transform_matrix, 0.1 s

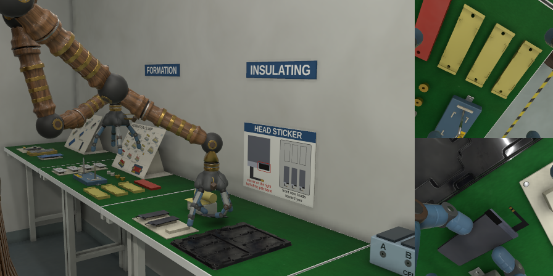R 742 -149 39, -1 -1 -100, -48 88 0, 41, tips 0 -32 163, 116 0 177, 0 29 162, -118 0 176. L 479 470 221, 0 0 -100, 0 -100 0, 195, tips 0 110 179, 110 0 179, 0 -110 179, -110 0 179. Camera 168 -1693 591, 34 93 -15, 94 -34 0
right matrix: -0.878 -0.478 -0.013 0.742 -0.478 0.878 -0.005 -0.149 0.013 0.002 -1.000 0.039; gripper: 0.041; thumb: 0.000 -0.032 0.163; index: 0.116 0.000 0.177; middle: 0.000 0.029 0.162; ring: -0.118 0.000 0.176
left matrix: 1.000 -0.001 -0.003 0.479 -0.001 -1.000 0.000 0.470 -0.003 0.000 -1.000 0.221; gripper: 0.195; thumb: 0.000 0.110 0.179; index: 0.110 0.000 0.179; middle: 0.000 -0.110 0.179; ring: -0.110 0.000 0.179

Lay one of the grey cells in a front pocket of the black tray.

right matrix: -0.887 -0.463 0.003 0.740 -0.463 0.887 0.004 -0.157 -0.005 0.002 -1.000 0.057; gripper: 0.026; thumb: 0.000 -0.024 0.158; middle: 0.000 0.017 0.155
left matrix: 1.000 -0.001 -0.002 0.479 -0.001 -1.000 0.001 0.471 -0.002 -0.001 -1.000 0.221
